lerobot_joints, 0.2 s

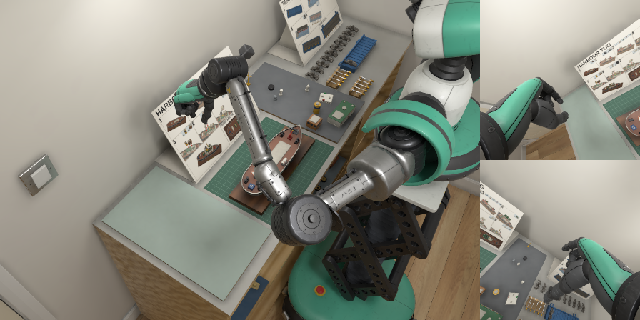R joints 58 61 -17 108 65 -103 25, 470 -351 455, 1 1 -100, 100 -1 1, 72, tips 15 -12 123, 15 105 124, 6 44 74, -9 40 66, -21 39 60. L joints 75 74 -43 107 77 -89 28, 474 348 445, -1 0 -100, -100 0 1, 9, tips 15 -30 124, 15 -64 125, 6 -43 74, -10 -40 66, -22 -39 59. Torso joints 372. Base. Camera -7 900 1155, 35 -53 -77, -84 -55 0
{"right_j1.pos": 58.0, "right_j2.pos": 60.9, "right_j3.pos": -16.5, "right_j4.pos": 108.3, "right_j5.pos": 65.4, "right_j6.pos": -102.7, "right_j7.pos": 25.3, "right_grip.pos": 75, "right_thumb_x.pos": 15.1, "right_thumb_y.pos": -12.3, "right_thumb_z.pos": 123.0, "right_index_x.pos": 15.1, "right_index_y.pos": 105.5, "right_index_z.pos": 123.6, "right_middle_x.pos": 6.3, "right_middle_y.pos": 43.9, "right_middle_z.pos": 74.3, "right_ring_x.pos": -9.5, "right_ring_y.pos": 40.4, "right_ring_z.pos": 66.4, "right_little_x.pos": -21.2, "right_little_y.pos": 39.3, "right_little_z.pos": 59.6, "left_j1.pos": 75.3, "left_j2.pos": 74.0, "left_j3.pos": -43.4, "left_j4.pos": 107.3, "left_j5.pos": 76.6, "left_j6.pos": -89.0, "left_j7.pos": 28.2, "left_grip.pos": 9, "left_thumb_x.pos": 14.7, "left_thumb_y.pos": -29.7, "left_thumb_z.pos": 124.4, "left_index_x.pos": 15.1, "left_index_y.pos": -64.3, "left_index_z.pos": 125.4, "left_middle_x.pos": 6.4, "left_middle_y.pos": -43.2, "left_middle_z.pos": 74.2, "left_ring_x.pos": -9.6, "left_ring_y.pos": -40.3, "left_ring_z.pos": 65.6, "left_little_x.pos": -21.5, "left_little_y.pos": -39.1, "left_little_z.pos": 59.5, "t1.pos": 371.6, "forward.pos": 0.0, "left.pos": 0.0, "turn_left.pos": 0.0}

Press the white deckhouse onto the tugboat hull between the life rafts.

{"right_j1.pos": 57.5, "right_j2.pos": 61.2, "right_j3.pos": -16.2, "right_j4.pos": 107.9, "right_j5.pos": 65.5, "right_j6.pos": -102.2, "right_j7.pos": 24.8, "right_grip.pos": 75, "right_thumb_x.pos": 14.9, "right_thumb_y.pos": -12.0, "right_thumb_z.pos": 123.1, "right_index_x.pos": 15.4, "right_index_y.pos": 105.7, "right_index_z.pos": 124.2, "right_middle_x.pos": 6.3, "right_middle_y.pos": 43.7, "right_middle_z.pos": 74.8, "right_ring_x.pos": -9.6, "right_ring_y.pos": 40.0, "right_ring_z.pos": 66.8, "right_little_x.pos": -20.9, "right_little_y.pos": 38.9, "right_little_z.pos": 59.8, "left_j1.pos": 75.6, "left_j2.pos": 73.3, "left_j3.pos": -43.5, "left_j4.pos": 107.3, "left_j5.pos": 76.2, "left_j6.pos": -89.5, "left_j7.pos": 28.6, "left_grip.pos": 10, "left_thumb_x.pos": 14.7, "left_thumb_y.pos": -29.2, "left_thumb_z.pos": 124.6, "left_index_x.pos": 15.1, "left_index_y.pos": -64.7, "left_index_z.pos": 125.4, "left_middle_x.pos": 6.3, "left_middle_y.pos": -43.3, "left_middle_z.pos": 74.4, "left_ring_x.pos": -9.7, "left_ring_y.pos": -40.5, "left_ring_z.pos": 64.9, "left_little_x.pos": -21.3, "left_little_y.pos": -39.1, "left_little_z.pos": 59.3, "t1.pos": 371.6, "forward.pos": -0.1, "left.pos": 0.5, "turn_left.pos": 0.0}
